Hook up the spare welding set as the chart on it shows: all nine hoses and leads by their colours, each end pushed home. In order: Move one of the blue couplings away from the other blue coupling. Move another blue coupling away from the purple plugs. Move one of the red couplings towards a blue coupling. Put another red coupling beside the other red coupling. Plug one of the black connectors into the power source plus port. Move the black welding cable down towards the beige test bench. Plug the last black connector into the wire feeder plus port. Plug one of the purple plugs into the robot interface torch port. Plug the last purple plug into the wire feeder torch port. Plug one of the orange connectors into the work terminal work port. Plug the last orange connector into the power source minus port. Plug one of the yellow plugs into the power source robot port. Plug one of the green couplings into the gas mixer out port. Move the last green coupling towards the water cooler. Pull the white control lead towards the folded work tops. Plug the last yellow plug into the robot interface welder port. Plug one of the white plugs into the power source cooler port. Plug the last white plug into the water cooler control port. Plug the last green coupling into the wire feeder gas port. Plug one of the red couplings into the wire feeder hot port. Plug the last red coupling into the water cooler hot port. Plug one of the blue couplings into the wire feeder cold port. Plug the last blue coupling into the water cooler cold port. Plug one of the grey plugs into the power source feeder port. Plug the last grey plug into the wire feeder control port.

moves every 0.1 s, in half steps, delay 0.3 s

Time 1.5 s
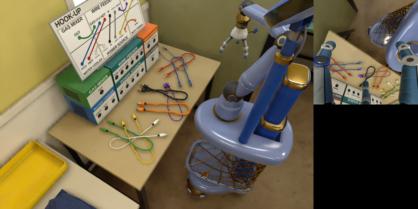C550 R613702523500600500456500410142t500418647i571541647m429541647e633637443

B496476481
B497483487
B498491493
hold
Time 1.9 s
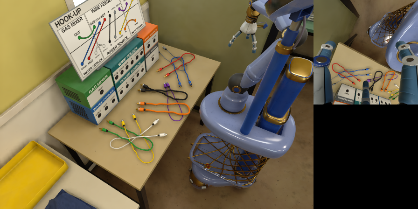C550 R628702535500600500449499414142t500418647i571541647m429541647e642637454

hold
hold
hold
hold
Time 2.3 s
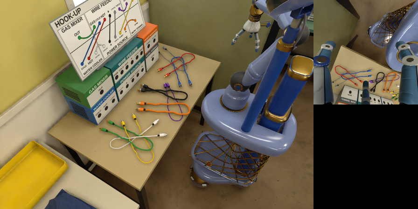C550 R632702537500600500448500415142t500418647i571541647m429541647e645637457

Rt500501500i499499500m501499500
Rt500503500i495497501m505497501
Rt500514504i479488506m521488506
Rt500515504i479488505m521488505
Rt500514503i479488504m521488504
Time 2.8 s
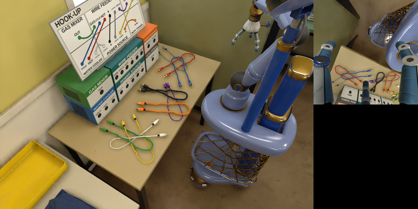C550 R632702537500600500448500415142t500418647i570541647m430541647e645637457

Rt500509501i479488501m521488501
Rt500507500i479488499m521488499
Rt500507500i479488498m521488498
Rt500509499i481489497m519489497
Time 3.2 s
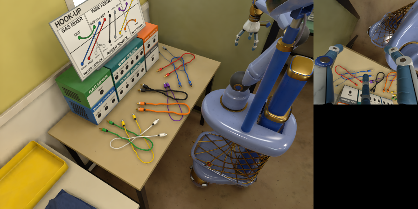C550 R632702537500600500448500415100t500435651i547527652m453527652e645637457

Rt500511498i483490496m517490496
Rt500511497i485491496m515491496
Rt500510497
Rt500506498i494497498m506497498
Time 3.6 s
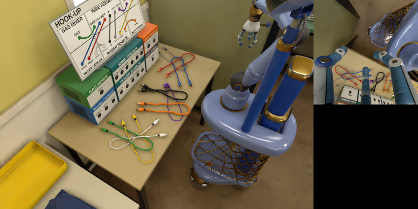C550 R632702537500600500448500415061t500443651i526515651m474515651e645637457

R498502500500504500500
R486510499502520502500
R474520497504538504500
R462530496505554507500
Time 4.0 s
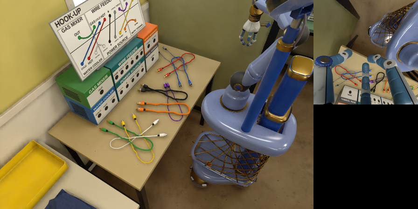C550 R632702537500600500447500415029t500457647i511506647m489506647e645637457

R456534495507564507500
R452536495508568505500
R452536493508568505500
R452538493510570505500
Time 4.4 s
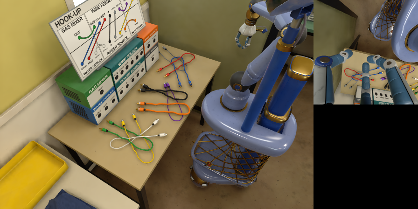C550 R625707537497600503423500436028t500457647i510506646m490506646e641636455

R452536495510570503500
R452536495510568503500
R452536495510568501500
R452536493510568499500
